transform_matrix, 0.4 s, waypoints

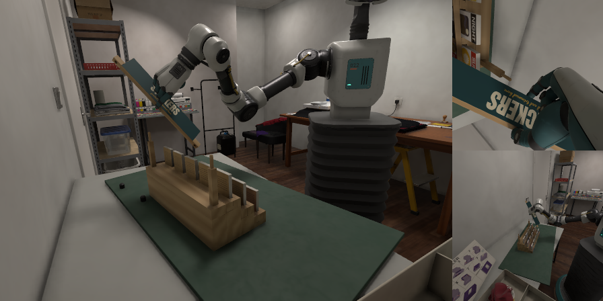R 410 -643 332, -40 -69 -60, 90 -18 -40, 32, tips 15 15 124, 15 79 125, 7 45 63, -10 42 56, -22 41 51. Base. Camera 1102 -246 387, -92 -26 -29, -26 96 -4
matrix: -0.170 0.899 -0.403 0.410 0.701 -0.177 -0.691 -0.643 -0.692 -0.400 -0.601 0.332; gripper: 0.032; thumb: 0.015 0.015 0.124; index: 0.015 0.079 0.125; middle: 0.007 0.045 0.063; ring: -0.010 0.042 0.056; little: -0.022 0.041 0.051
base: 0.000 0.000 0.000

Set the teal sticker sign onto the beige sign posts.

matrix: -0.616 0.752 -0.235 0.443 0.511 0.155 -0.845 -0.615 -0.599 -0.641 -0.480 0.320; gripper: 0.017; thumb: 0.016 0.036 0.121; index: 0.017 0.057 0.121; middle: 0.007 0.044 0.063; ring: -0.011 0.042 0.056; little: -0.021 0.041 0.051
